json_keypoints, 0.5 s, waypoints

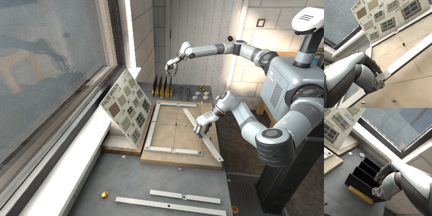R 661 -436 129, 1 1 -100, 100 -1 1, 19, tips 17 29 124, 25 64 125, 6 64 124, -13 40 67. L 455 115 60, 1 1 -100, -94 -33 -2, 18, tips 17 -26 124, 25 -61 125, 6 -61 124, -14 -59 121. Base. Camera 556 860 718, 11 -81 -57, -99 -13 -1
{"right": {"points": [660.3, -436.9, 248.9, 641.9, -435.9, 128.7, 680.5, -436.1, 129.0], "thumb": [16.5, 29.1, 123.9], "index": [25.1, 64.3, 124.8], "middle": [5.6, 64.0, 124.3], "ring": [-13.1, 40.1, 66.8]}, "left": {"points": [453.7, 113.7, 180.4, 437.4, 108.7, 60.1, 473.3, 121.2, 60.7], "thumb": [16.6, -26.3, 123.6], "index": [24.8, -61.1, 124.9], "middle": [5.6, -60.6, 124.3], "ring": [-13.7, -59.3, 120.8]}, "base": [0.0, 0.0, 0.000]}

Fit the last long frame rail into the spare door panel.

{"right": {"points": [661.4, -435.5, 248.5, 642.3, -435.5, 128.5, 680.4, -435.5, 128.5], "thumb": [16.5, 29.2, 123.9], "index": [24.9, 63.5, 124.3], "middle": [5.6, 63.6, 124.0], "ring": [-13.1, 39.9, 67.0]}, "left": {"points": [458.6, 38.3, 171.4, 449.6, 38.2, 51.1, 472.7, 38.2, 51.6], "thumb": [20.7, -58.6, 111.6], "index": [23.8, -43.0, 117.9], "middle": [5.6, -53.3, 121.2], "ring": [-13.7, -55.1, 119.3]}}
